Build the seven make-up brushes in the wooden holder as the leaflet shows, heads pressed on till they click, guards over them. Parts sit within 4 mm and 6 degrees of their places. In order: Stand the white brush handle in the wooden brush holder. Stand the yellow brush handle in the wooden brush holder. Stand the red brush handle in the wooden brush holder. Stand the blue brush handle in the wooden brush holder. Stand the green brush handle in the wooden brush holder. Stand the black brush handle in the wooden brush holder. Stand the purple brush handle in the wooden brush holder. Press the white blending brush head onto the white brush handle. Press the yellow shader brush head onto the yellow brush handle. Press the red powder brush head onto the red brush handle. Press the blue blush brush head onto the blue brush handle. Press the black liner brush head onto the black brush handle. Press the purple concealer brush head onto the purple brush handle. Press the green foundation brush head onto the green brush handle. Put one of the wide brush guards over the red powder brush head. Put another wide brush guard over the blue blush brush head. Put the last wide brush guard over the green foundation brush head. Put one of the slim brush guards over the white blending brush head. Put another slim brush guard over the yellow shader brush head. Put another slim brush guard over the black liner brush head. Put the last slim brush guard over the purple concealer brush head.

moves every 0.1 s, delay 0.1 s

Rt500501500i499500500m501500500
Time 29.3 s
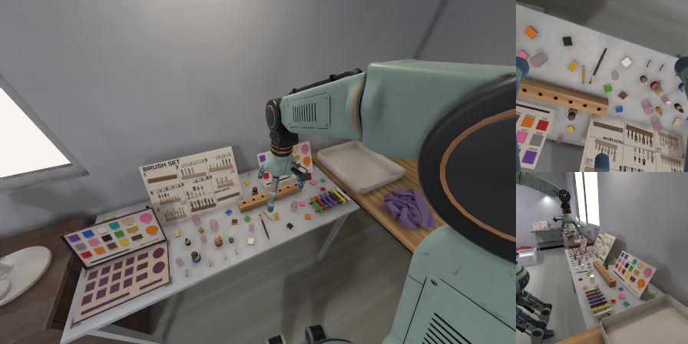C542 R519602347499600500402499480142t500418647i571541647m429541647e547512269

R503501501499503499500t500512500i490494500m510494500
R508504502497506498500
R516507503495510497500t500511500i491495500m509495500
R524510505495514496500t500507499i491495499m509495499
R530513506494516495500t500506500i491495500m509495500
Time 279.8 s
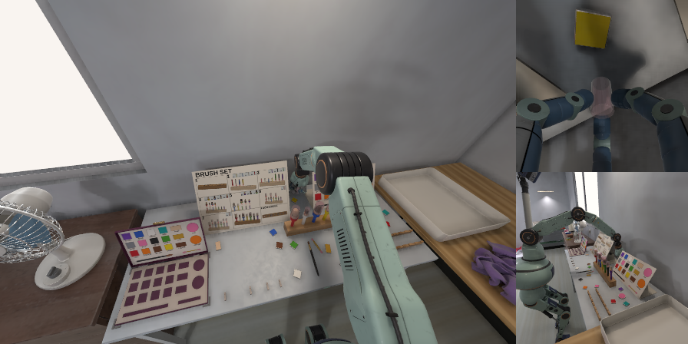C542 R559676416508596526445482581020t500482647i516509647m484509647e554567327

Rt500510495i487492492m514492492
Rm513493493
hold
Rm511494494
R500497500
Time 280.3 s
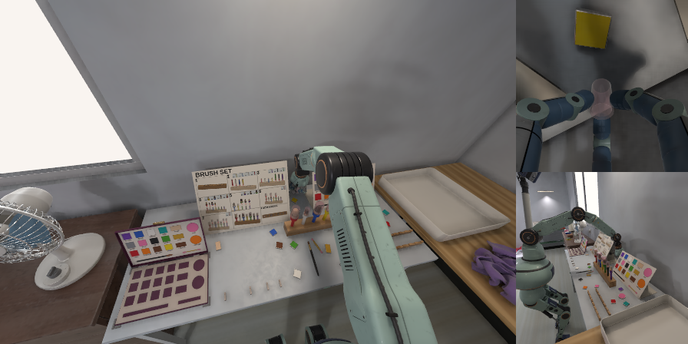C542 R559676416508596526445482581018t500483646i515509646m486508646e554567327

R500494500
R500489500
R500486500
R500486500
R500488500
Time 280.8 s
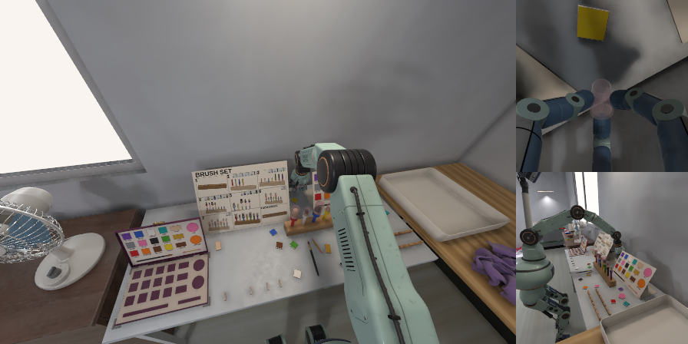C542 R559670416508596526444482581018t500482646i515509646m486508646e554564326

R500493500
hold
hold
R500484499501499500500
R501467498502497500500
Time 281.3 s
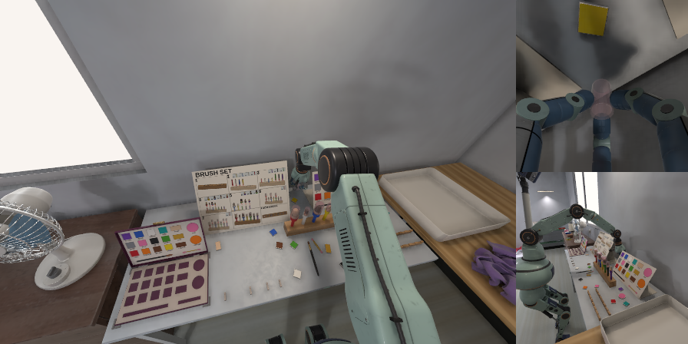C542 R559666416507596527444482581018t500482646i515509646m486508646e554561324

R503455494503496499500t500510495i489491494
R505450489503496499500
R508448484502495499500
R511451480501494499500
R514455476499493498500
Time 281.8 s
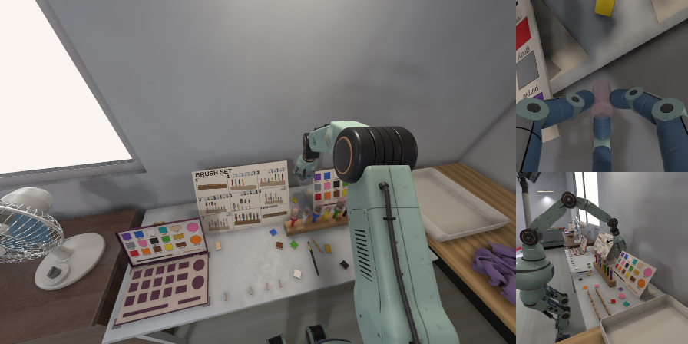C542 R562642411507595532438479575018t500483646i516508646m486508646e555545315

R517459472498493498500
R522465468498493498500
R526471465497492497500
R531477463496492497500
R535483463495492498500i487492493m510494495
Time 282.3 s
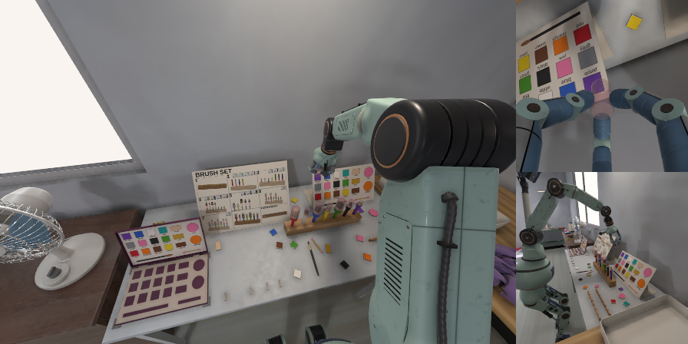C542 R573623394506595531427484566018t500483646i516508646m486508645e558527298

R540491465494491498500
R543498468493491498500
R545506473493491499500
R547512478493491500500
R549518484494490501500
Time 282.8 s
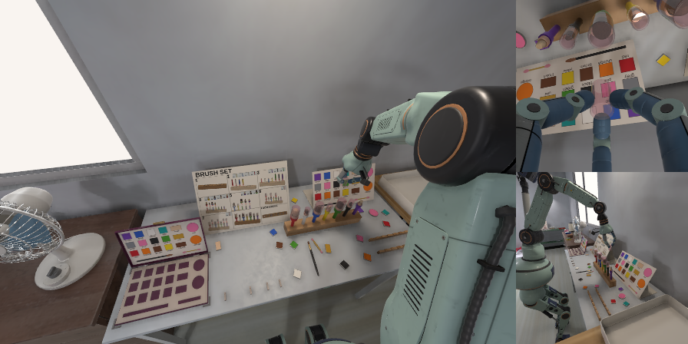C542 R596621376504598522416492554018t500483646i515508646m486508646e565522289

R548522491495489501500
R544525498496487501500
R535527502497487502500
R522524503498490502500
R509517501500495501500
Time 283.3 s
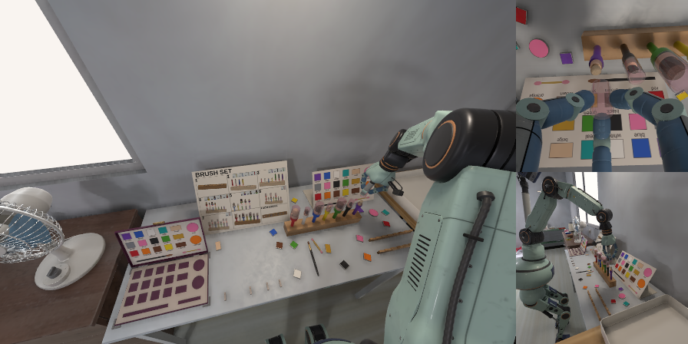C542 R618634373497599514406492534018t500483646i515508646m486508646e578531297

R502509500500498500500
hold
hold
R500504499501500501500
R499508498
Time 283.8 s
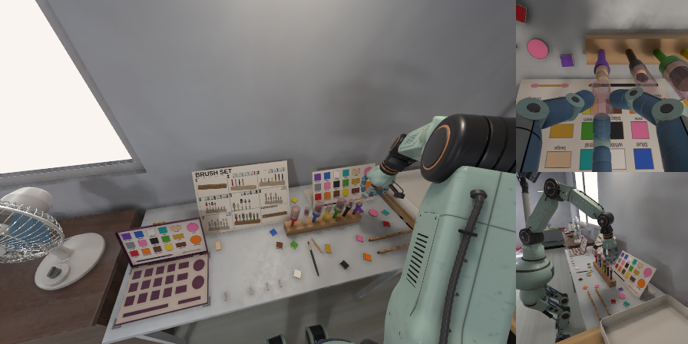C542 R619637373495599514405491531018t500483646i515508646m486508646e581534299

R500512499
R500514500
R500514500
R500511500
R500509500
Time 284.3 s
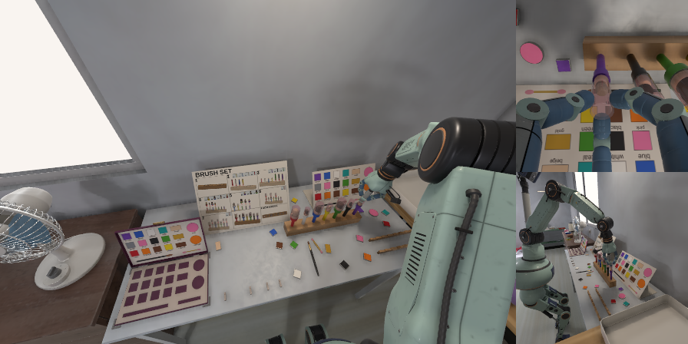C542 R619644373495599514405491531018t500483646i515508646m486508646e583536301

R500507500
R500504500
R500502500
hold
R500500500500500501500
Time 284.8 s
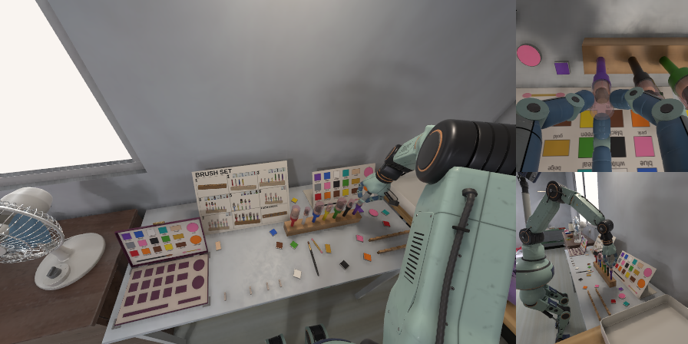C542 R619646373495599514405491531018t500483646i515508646m486508646e583537302

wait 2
Rt500508496i491494495m507496497
Rt500503499i497498499m502498499
Rt500499500i501501500m499500500
Rt500497500i503501500m498502500
Rt500497500m498501500
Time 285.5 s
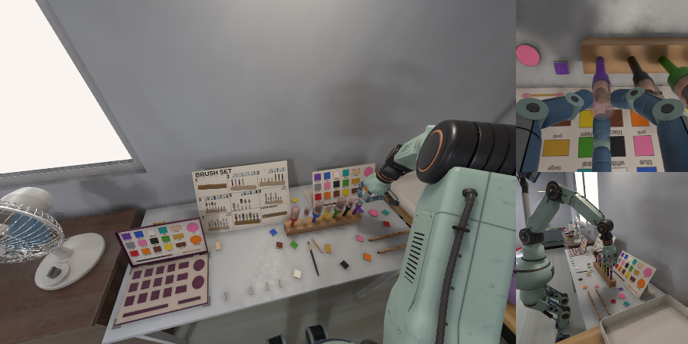C542 R619646373494599514406490531021t500481646i517510646m484509646e583537302

Ri502501500
R500498500t500495500i505503500m495503500
R498487498t500483500i515509500m484509500
R496475494499500499500t500474500i523513500m476514500
R489469482497500498500
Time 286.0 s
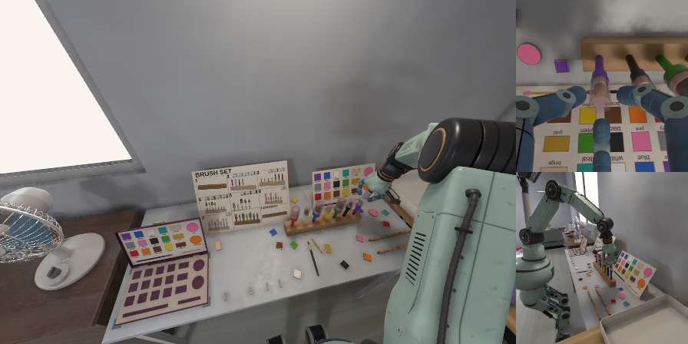C542 R618641372495599514405491531051t500465646i529516646m472516646e581534300

R480467470496500499500t500487500i512508500m487508500
R476470463496500499500
R474474460496500499500
R473477458495500498500
R472480458495500498500i501500500
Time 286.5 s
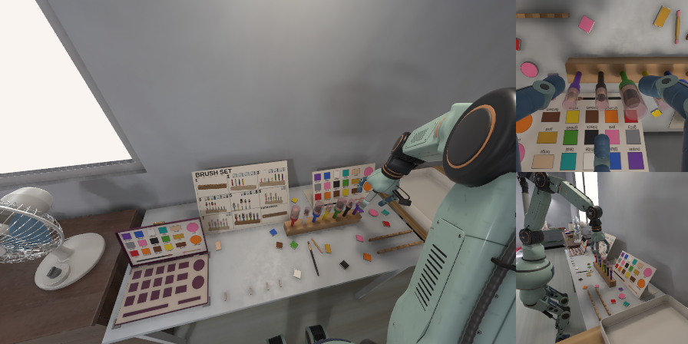C542 R607627354497600508405495532079t500452646i541524646m459524646e572522287

R473487459495500499500
R476495462495500499500
R482504473496500499500
R490511485497500500500
R496510494
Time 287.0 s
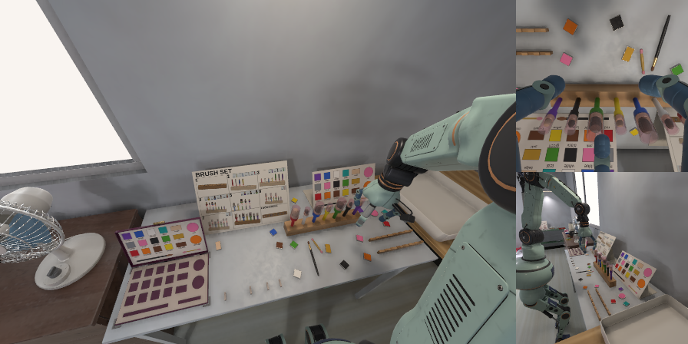C542 R595624335500600501405500532079t500452646i541524646m459524646e561513271

hold
hold
hold
hold
R500500500
